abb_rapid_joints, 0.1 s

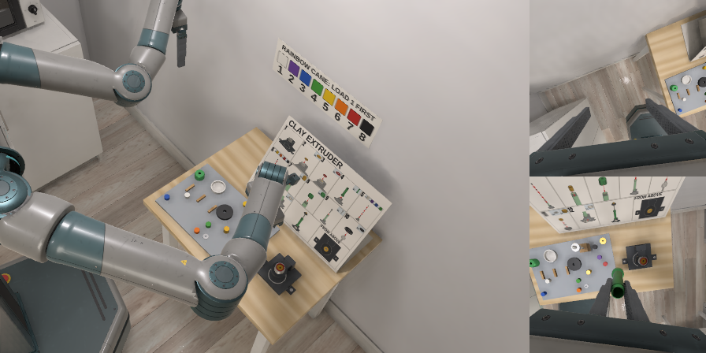R joints 77 49 -90 92 -99 80 -132, 632 -338 190, -1 0 -100, -7 -100 0, 27. L joints 66 -24 51 87 -64 -116 -50, 675 308 310, 0 0 -100, 0 -100 0, 128. Torso joints 806. Base. Camera 146 -857 1434, 39 44 -81, 85 -51 13
T_ROB_R: MoveAbsJ [77.1,49.2,-90.2,92.1,-98.6,80.4,-132.2], vmax, fine, tool0;
T_ROB_R: g_MoveTo 27.2;
T_ROB_L: MoveAbsJ [66.3,-23.5,50.9,86.8,-64.0,-115.5,-49.7], vmax, fine, tool0;
T_ROB_L: g_MoveTo 128.0;
Set_torso [806.4];
Set_base [0.0,0.0,0.0];

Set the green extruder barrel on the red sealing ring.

T_ROB_R: MoveAbsJ [78.8,48.8,-89.1,81.0,-96.2,81.5,-143.2], vmax, fine, tool0;
T_ROB_R: g_MoveTo 21.1;
